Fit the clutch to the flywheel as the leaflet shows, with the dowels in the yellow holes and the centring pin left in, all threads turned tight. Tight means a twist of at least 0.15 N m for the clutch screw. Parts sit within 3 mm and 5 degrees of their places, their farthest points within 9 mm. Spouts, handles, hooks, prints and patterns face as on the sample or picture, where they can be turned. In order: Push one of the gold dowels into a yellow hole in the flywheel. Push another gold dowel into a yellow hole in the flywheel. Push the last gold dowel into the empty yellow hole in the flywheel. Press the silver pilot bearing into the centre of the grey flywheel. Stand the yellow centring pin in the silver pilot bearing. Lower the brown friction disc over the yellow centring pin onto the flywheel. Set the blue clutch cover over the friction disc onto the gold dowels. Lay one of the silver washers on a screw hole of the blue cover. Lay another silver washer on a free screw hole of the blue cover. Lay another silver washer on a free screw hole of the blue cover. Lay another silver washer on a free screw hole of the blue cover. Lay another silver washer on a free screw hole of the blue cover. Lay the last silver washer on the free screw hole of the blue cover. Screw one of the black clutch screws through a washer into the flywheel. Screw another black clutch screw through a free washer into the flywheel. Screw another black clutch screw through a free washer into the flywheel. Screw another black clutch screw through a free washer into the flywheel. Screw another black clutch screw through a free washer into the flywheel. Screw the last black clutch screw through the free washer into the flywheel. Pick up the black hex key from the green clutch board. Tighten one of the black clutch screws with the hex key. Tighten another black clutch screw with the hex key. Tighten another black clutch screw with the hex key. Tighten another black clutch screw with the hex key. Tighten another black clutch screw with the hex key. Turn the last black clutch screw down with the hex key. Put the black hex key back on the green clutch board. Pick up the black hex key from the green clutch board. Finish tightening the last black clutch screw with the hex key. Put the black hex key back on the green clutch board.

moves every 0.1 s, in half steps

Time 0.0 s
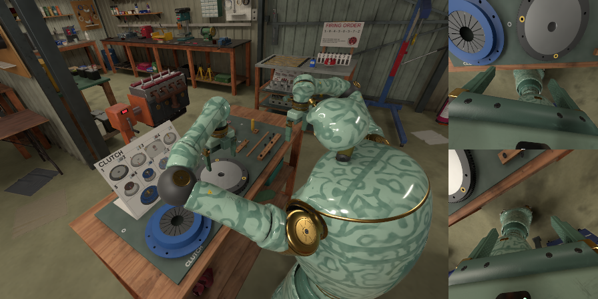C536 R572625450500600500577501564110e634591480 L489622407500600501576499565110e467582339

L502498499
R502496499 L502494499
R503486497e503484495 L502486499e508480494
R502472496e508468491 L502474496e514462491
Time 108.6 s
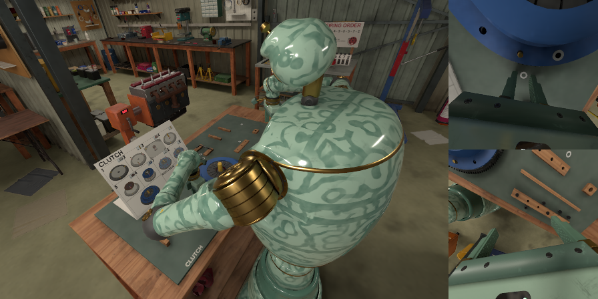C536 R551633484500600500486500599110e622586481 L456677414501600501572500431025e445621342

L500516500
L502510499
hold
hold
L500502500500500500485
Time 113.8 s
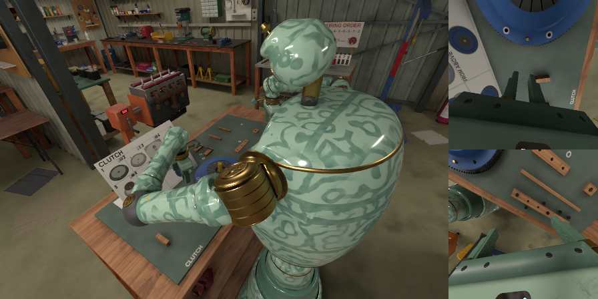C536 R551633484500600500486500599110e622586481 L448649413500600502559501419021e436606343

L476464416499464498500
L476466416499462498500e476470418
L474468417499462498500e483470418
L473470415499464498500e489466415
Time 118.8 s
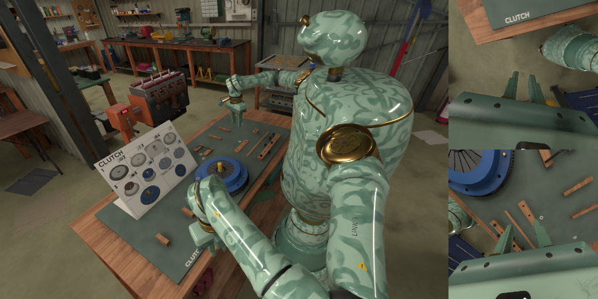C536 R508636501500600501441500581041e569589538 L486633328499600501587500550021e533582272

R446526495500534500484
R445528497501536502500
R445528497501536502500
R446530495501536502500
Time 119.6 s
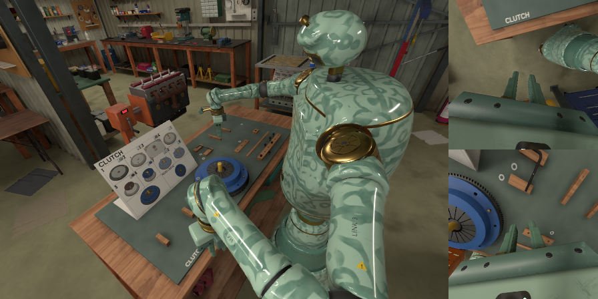C536 R484649500501600500492500600025e549600527 L485633328499600501587500550021e533582272

R444536495501536502500
R444538495501536502500
R445540497501536502500
R445542497500536503500
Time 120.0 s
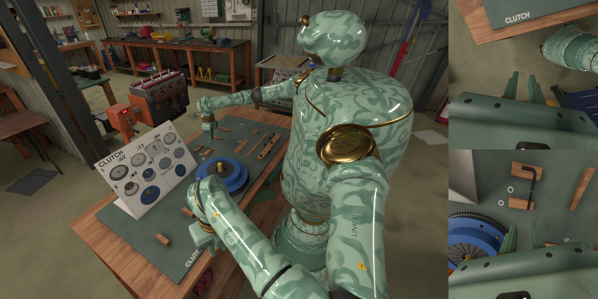C536 R470659499501600501523499597025e539604519 L485633328499600501587500550021e533582272

R445542497500534503500
R445542497501534502500
R446542495501534502500
R452540496500532503500
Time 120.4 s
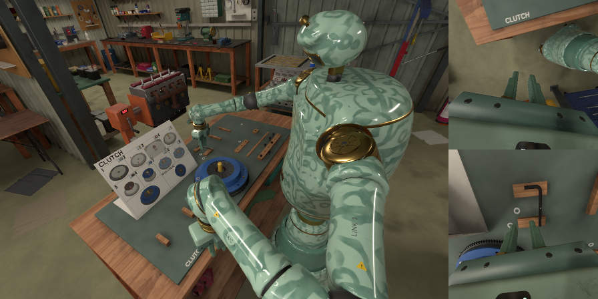C536 R459668498501600501545499589025e530607508 L485633328499600501587500550021e533582272

R463530497500524503500
R476520499501516502500
R487510500501508502500
hold
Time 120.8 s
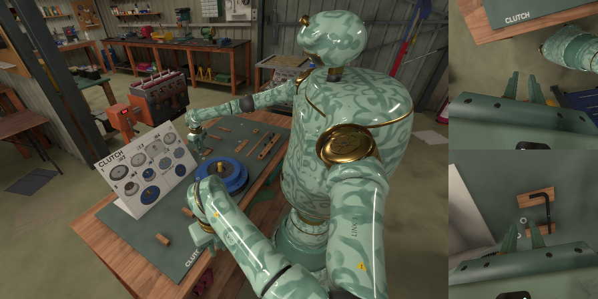C536 R454673498501600501557499582025e524608501 L485633328499600501587500550021e533582272

hold
hold
R501514502
R500526503500502500500
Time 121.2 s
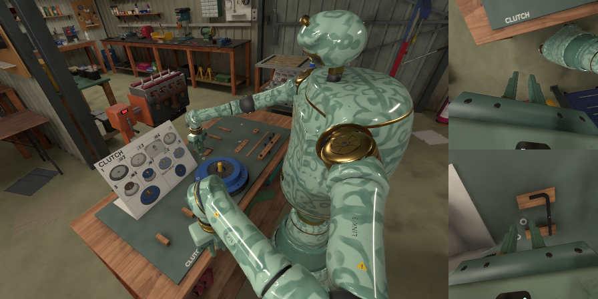C536 R454675498501600501557499582025e524608501 L485633328499600501587500550021e533582272

R501528502
R501524502
R501518502
R500510500
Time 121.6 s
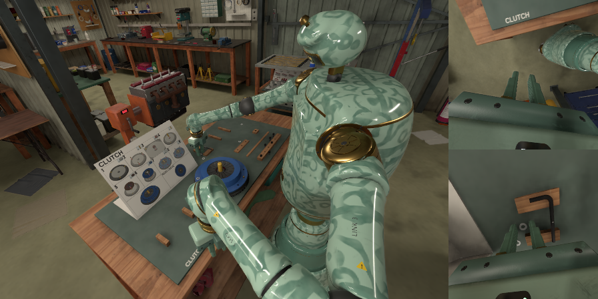C536 R454680499501600501557499582025e524610498 L485633328499600501587500550021e533582272

R500504500
hold
hold
R502502499500500500485
hold
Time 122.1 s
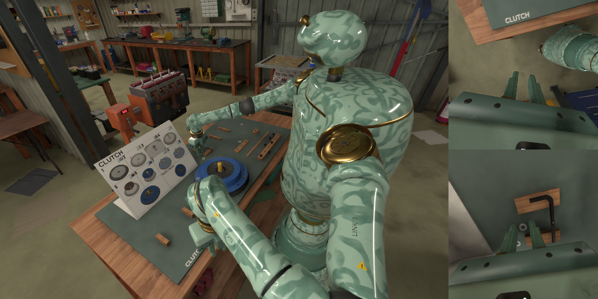C536 R453680498500600501557499582015e524610498 L485633328499600501587500550021e533582272

hold
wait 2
R501502502500500500495
hold
hold
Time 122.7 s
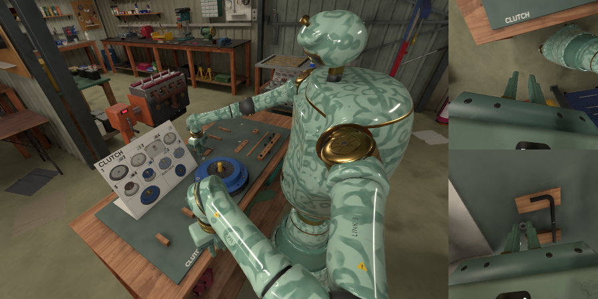C536 R453680498500600501557499582014e524610498 L485633327499600501587500550021e533582272

R504482499500498500500
R512462493500496500500
R532446476500490500500
R552442459500482500500
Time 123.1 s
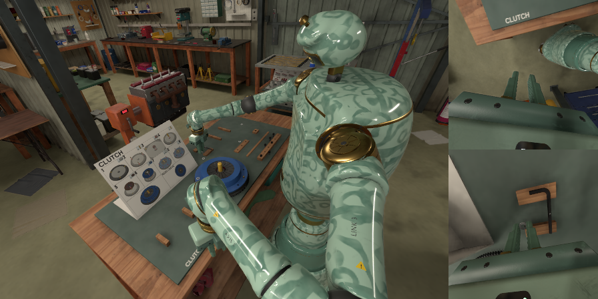C536 R455675497500600501555499583014e528610504 L485633328499600501587500550021e533582272

R568452448499474498500
R578464440499472498500
R581472437500472497500
R581476437500470497500
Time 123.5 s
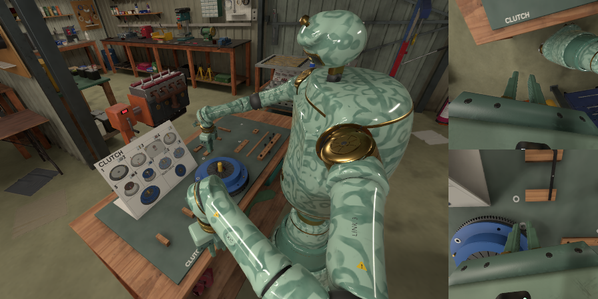C536 R472664483499600502536499593014e537610514 L485633328499600501587500550021e533582272

R582482436497470497500
R583490438497470497500e523508512
R582496436500470497500
R584500435500470497500
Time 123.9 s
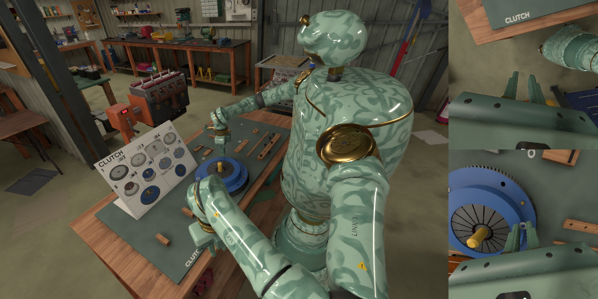C536 R490662469500600501514499599014e542611517 L485633328499600501587500550021e533581272

R584500435499470498500
R582502436499470498500
R574506442499472498500
R561514451499478498500e501526483
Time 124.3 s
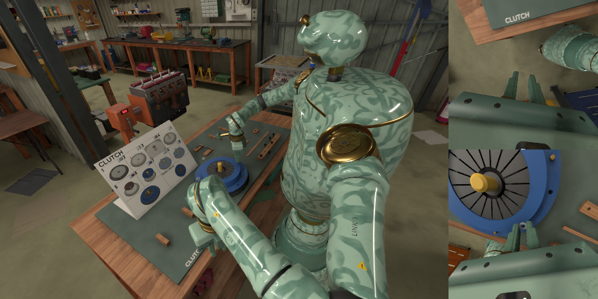C536 R507663455500600501491499600014e543613516 L485633328499600501587500550021e533581272

R538524468500486500500e506530482
R520530483502492499500
R509518492
R503506500
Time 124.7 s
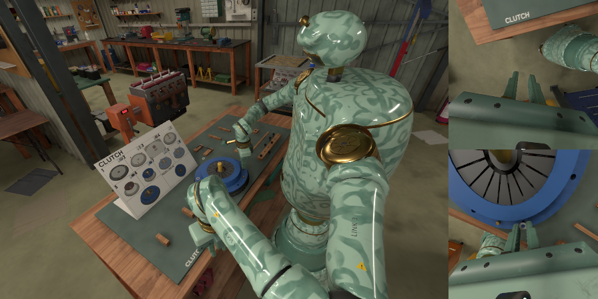C536 R512668450501600501484499599014e544618513 L485633328499600501587500550021e533582272

hold
hold
R500498500
hold
R502504499
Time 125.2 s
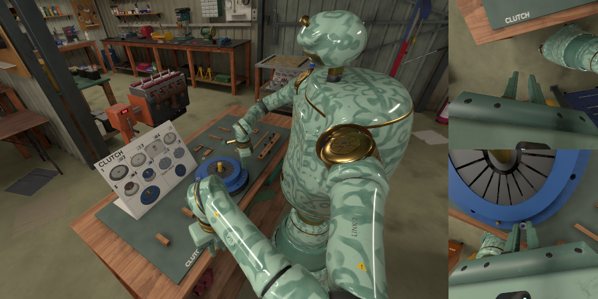C536 R512668451501600501484499599014e544618514 L485633328499600501587500550021e533582272

R503514500
R504518502
R503518500498500501500
R501514502
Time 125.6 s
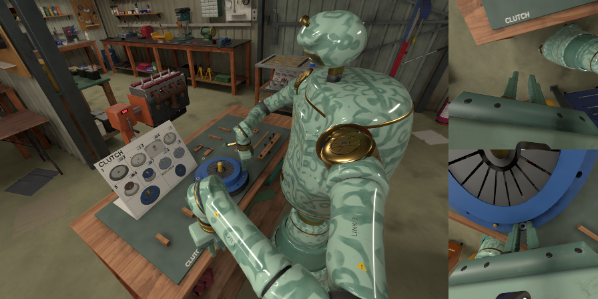C536 R513672451500600501484499599014e546620513 L485633328499600501587500550021e533582272

R501510502
R500504500500500500510
R500502500500500500507
R500500500
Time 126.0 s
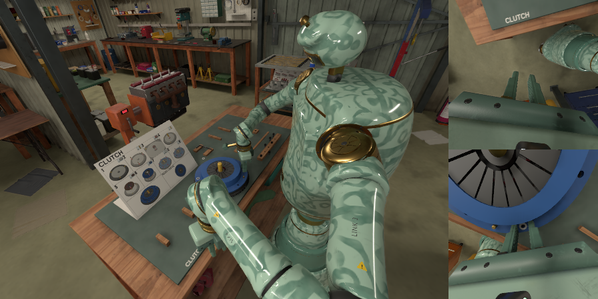C536 R513673451500600501484499599022e547621513 L485633328499600501587500550021e533582272

hold
hold
hold
R498480501500500500504
R494458502500498500500
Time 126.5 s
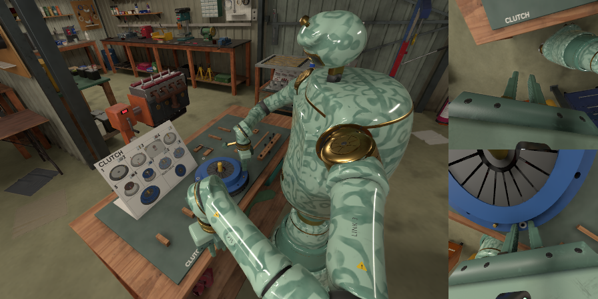C536 R513671451500600501484499599021e546620514 L485633328499600501587500550021e533582272

R479450512500492500500
R462456527500486500500
R438472542500480500500e494480508
R420490554500474500500e496492501
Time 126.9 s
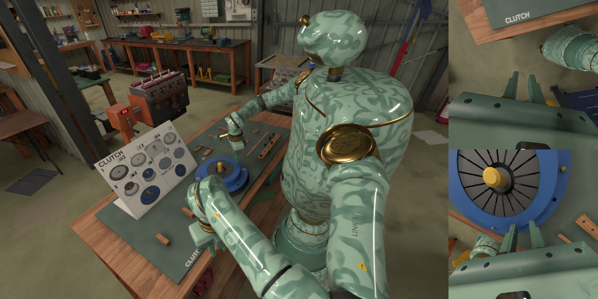C536 R502662458500600501472499596025e543614516 L485633328499600501587500550021e533581272

R413498558500472500500e492496496
R411500559500472500500
R411500559501470502500
R411504559501470502500
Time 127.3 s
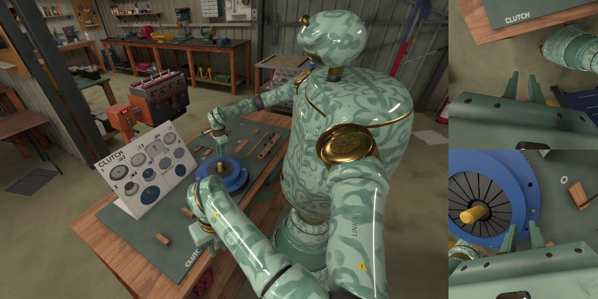C536 R485662470501600500454500589025e540612514 L485633328499600501587500550021e533581272

R413516558501472502500
R414530557501472502500
R423540552501474502500
R431544545500478503500
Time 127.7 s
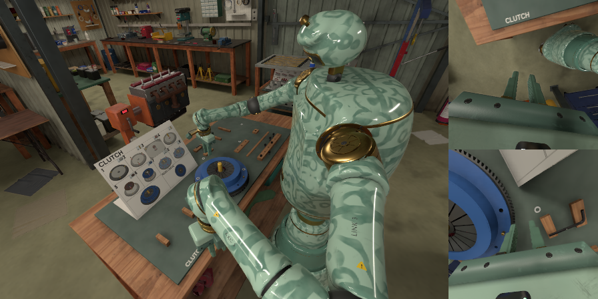C536 R465669484502600500435501576025e533613507 L485633328499600501587500550021e533581272

R447536537501482504500
R465524524503488503500
R483512511503494503500
R495504504501498502500
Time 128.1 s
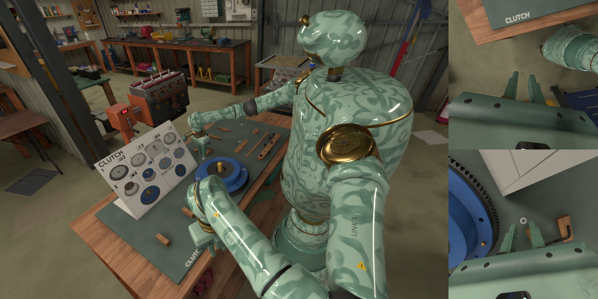C536 R458673488500600501429500570025e528613502 L485633328499600501587500550021e533581272

hold
hold
hold
hold
R499512498
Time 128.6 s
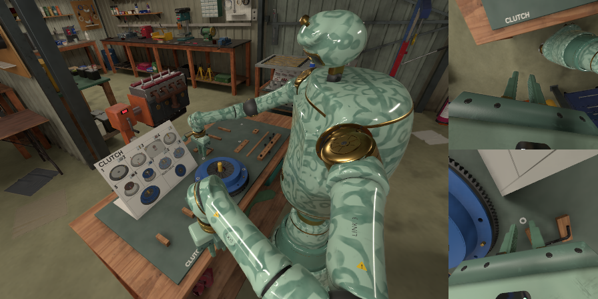C536 R458674488500600501429500570025e528613502 L485633328499600501587500550021e533581272

R499526498
R500528497
R502524499
R501516502
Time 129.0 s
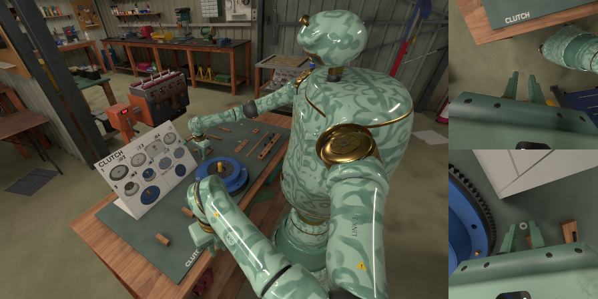C536 R458679488501600501429500570025e528615499 L485633328499600501587500550021e533581272

R501510502
hold
hold
R500500500500500500485
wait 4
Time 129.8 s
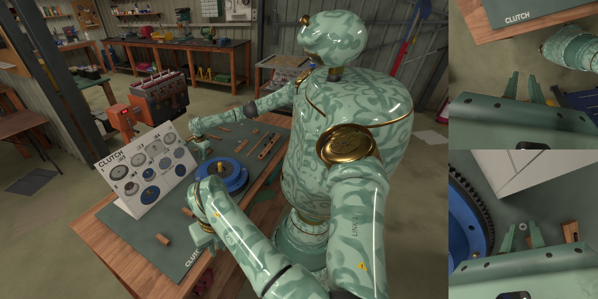C536 R458680488500600501429500570025e528615499 L485633328499600501587500550021e533581272

hold
hold
hold
R502500499500500500495
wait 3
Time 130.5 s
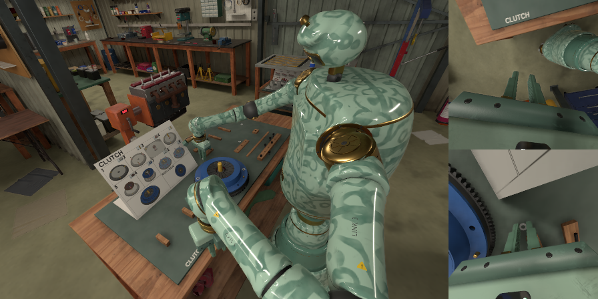C536 R458680488500600501429500570014e528616499 L485633328499600501587500550021e533581272

R503484500500498500500
R510466497500496500500
R529456488500488500500
R553456479500478500500
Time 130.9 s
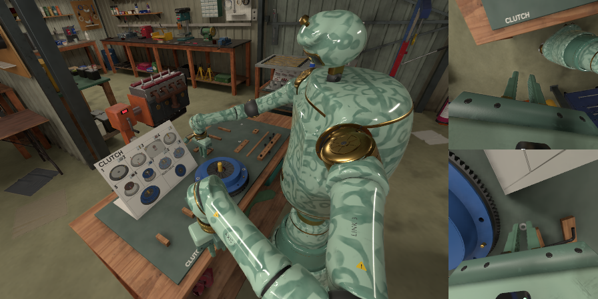C536 R460675487500600501427499568014e531615503 L485633328499600501587500550021e533581272

R572460473499472498500
R581464469499470498500
R584472466500468497500
R582480467500466497500
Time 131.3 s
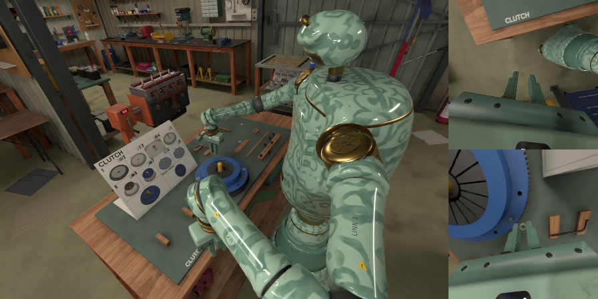C536 R477666480499600501413499549014e540615513 L485633328499600501587500550021e533581272

R575490471499470498500e536504524
R563496476499474498500e530508517
R545508483500482497500
R527520488500490497500
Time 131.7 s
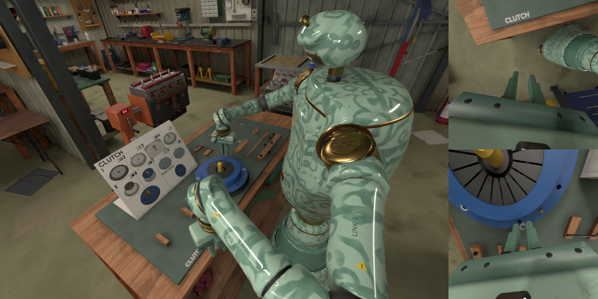C536 R491666474500600501405499531014e547616518 L486633328499600501587500550021e533582272

R512514495
R504504499500498500500
hold
hold
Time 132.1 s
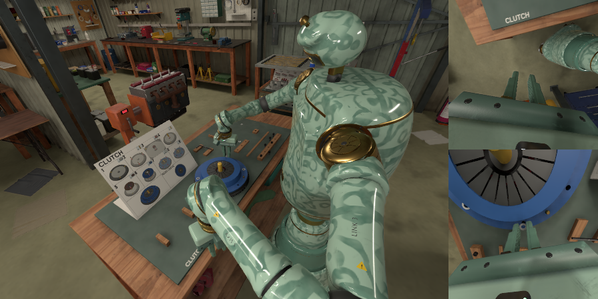C536 R492668474500600501404500529014e548617517 L485633328499600501587500550021e533582272

R498510501
R500518503
R501520502
R502518499
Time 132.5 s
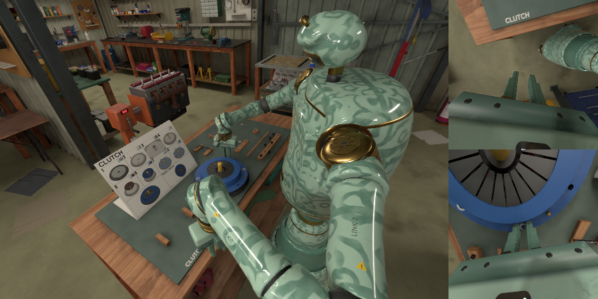C536 R492670474500600501404500529014e549618517 L485633328499600501587500550021e533582272

R502512499
R500506500498500501510
R500502500498500501507
R501502502500500500500
